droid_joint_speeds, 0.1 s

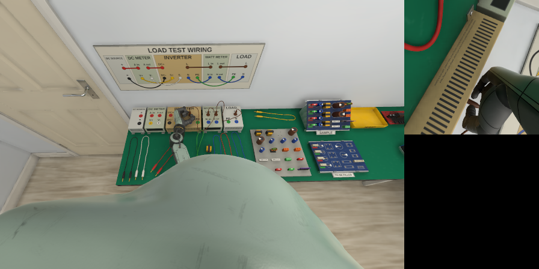R joints -36 5 77 -77 -27 0, 654 243 73, 85 -46 -26, 47 88 -2, 9, tips 22 36 128, 24 75 130, 8 53 79, -14 51 70. Torso joints 727. Base. Head 15 61. Camera 93 17 888, 46 12 -88, 26 -97 0

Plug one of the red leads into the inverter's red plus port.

[-0.17, -0.13, 0.29, 0.24, -0.20, -0.25, 0.92, -0.005, 0.013, 0.000, 0.001, -0.015, 0.011, 0.000, -0.007, 0.029, 0.000, -0.010, 0.041, 0.000, 0.000, 0.000, 0.00, 0.00, 0.00]
